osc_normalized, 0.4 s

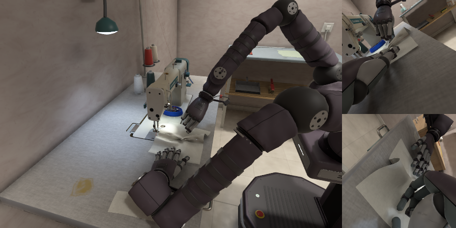R 625 92 759, 42 -5 -91, 10 99 0, 3, tips 16 28 122, 16 56 123, 7 35 79, -9 32 70, -22 32 63. L 630 357 710, -1 -32 -95, -11 94 -31, 32, tips 61 -118 83, 27 -159 110, 4 -171 116, -18 -161 111, -41 -136 96. Camera 510 798 1261, 23 -83 -51, -96 -27 0

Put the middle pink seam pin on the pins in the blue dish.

[0.020, -0.027, -0.020, -0.001, -0.001, 0.036, 0.94, 0.000, 0.000, 0.000, 0.000, 0.000, 0.000, 0.000, 0.000, 0.000, 0.000, 0.000, 0.000, 0.000, 0.000, 0.000, 0.000, 0.000, 0.000, 0.000, 0.000, 0.000, 0.71, 0.000, 0.000, 0.000, 0.000, 0.000, 0.000, 0.006, -0.005, -0.005, 0.000, 0.000, 0.000, 0.000, 0.000, 0.000]
